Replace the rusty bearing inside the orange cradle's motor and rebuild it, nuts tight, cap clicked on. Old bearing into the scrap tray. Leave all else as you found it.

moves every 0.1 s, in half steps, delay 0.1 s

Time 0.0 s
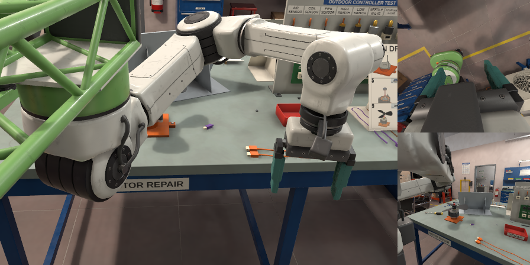C531 R551599368500600500599500488094e505552435

hold
R500496500
R500488500e500488500
R500476500e500476500
R500466500e500464500
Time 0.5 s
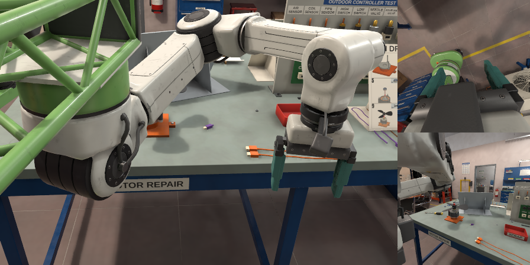C531 R551596368500600500599500488094e505549435

R500458500e500458500
R499448499e500452500
R499444499e501450499
R500448500e500452500
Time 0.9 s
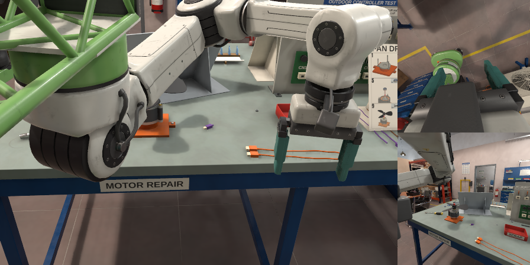C531 R551586368500600500599500488094e505539435

R500450500e500452500
R500454500e500454500
R500454500e500454500
R500452500e500454500
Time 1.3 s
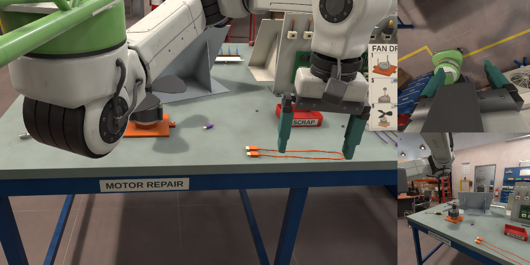C531 R551575368500600500599500488094e504529435

R500452500e500454500
R500456500e500454500
R501456499e500454500
R499456499e500456500
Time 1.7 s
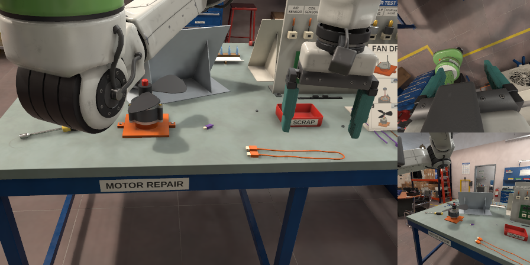C531 R551566368500600500599500488094e504520435

R499456499e500458500
R500458500e500458500
R500458500e500458500
R500458500e500458500
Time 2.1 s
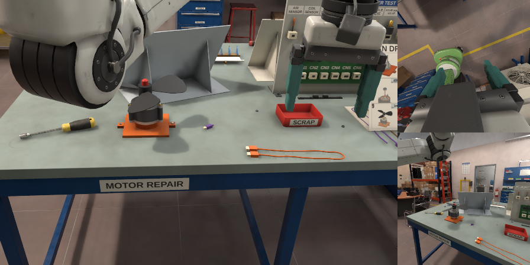C531 R551557368500600500599500488094e504511435

R500462500e500460500
R500472500e501466501
R500484500e501480501
hold
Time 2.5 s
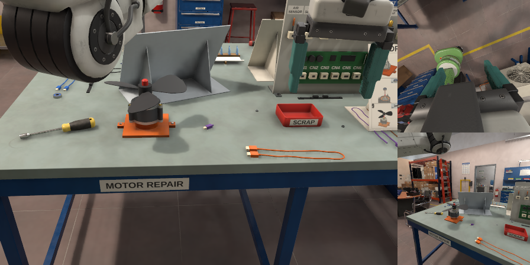C531 R551551368500600500599500488094e505504435

hold
hold
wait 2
B501501500
R499498499 B506504500
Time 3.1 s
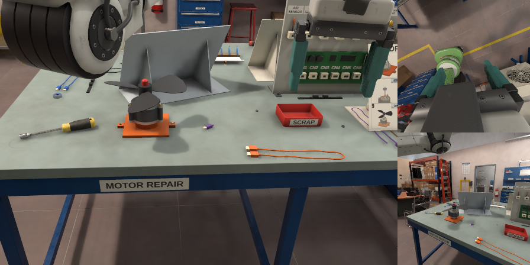C531 R551551368500600500599500488094e504504435

B513510500
B521516500
B527520500
B531523500
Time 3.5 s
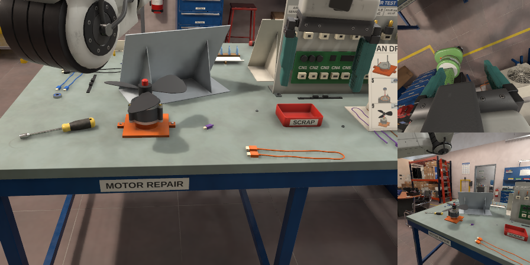C531 R546550375500600500599500488094e499504445

B533524500
B534525500
B532524500
B528521500
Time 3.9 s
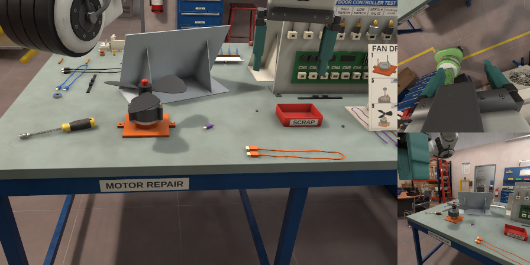C531 R538550391500600500599500488094e490504460

B523517500
B517512500
B509507500
hold
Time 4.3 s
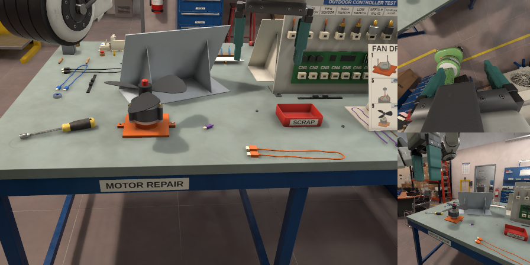C531 R532550401500600500599500488094e486504468

hold
hold
hold
hold
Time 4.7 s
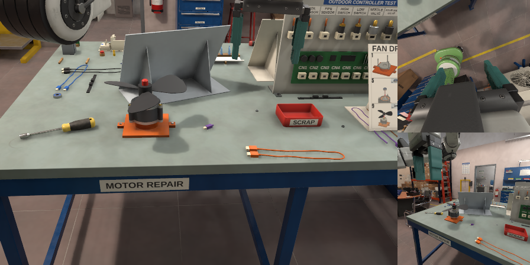C531 R532550401500600500599500488094e486504468

R497502520500500500460
R495508544500498500460
R490512573500496500460
R485516592500496500500
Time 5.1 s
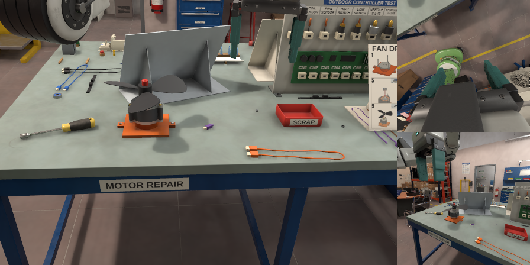C531 R531552407500600500599500489090e479507472

R481518604500496500460
R479520608500496500460e412528532
R475520607500496500468e410520525
R472522607500494500500
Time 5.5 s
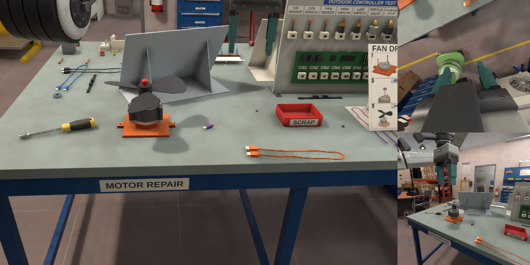C531 R527556429500600500600500492055e460513479

R468522605503494500500
R462524605503494500500e409496507
R458524601e409486501
R455524601500496500500
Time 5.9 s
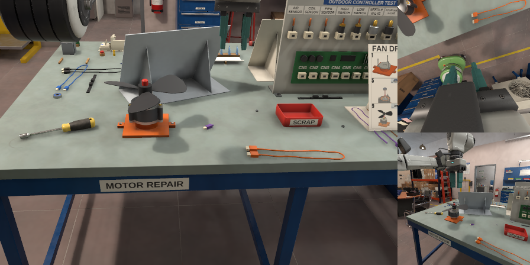C531 R520561451500600500600500496036e442514481

R450526598500494500500
R444528595500494500500
R440528591501494501500
R437530588501494501500e431520489
